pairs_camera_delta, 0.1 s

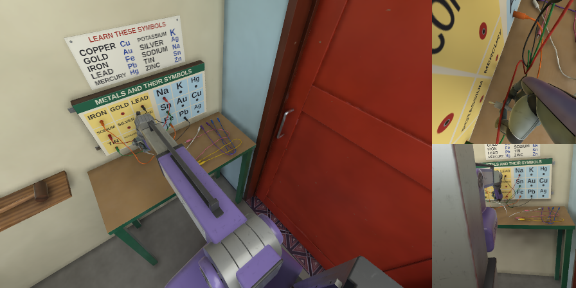R -410 13 1004, -80 45 40, 54 26 80, 0, tips 18 36 104, 19 58 104, 7 33 72, -8 29 65, -17 31 58. Base. Camera 855, 0 -67 -74

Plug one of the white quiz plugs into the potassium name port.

position x=+0 y=+0 z=+0 grip=+1 thumb thumb_x=+0 thumb_y=+5 thumb_z=-3 index index_x=+1 index_y=-5 index_z=-2 middle middle_x=+0 middle_y=+0 middle_z=+0 ring ring_x=+0 ring_y=+0 ring_z=-2 little little_x=+1 little_y=+0 little_z=+1 | base forward=+0 left=+0 turn_left=+0.0
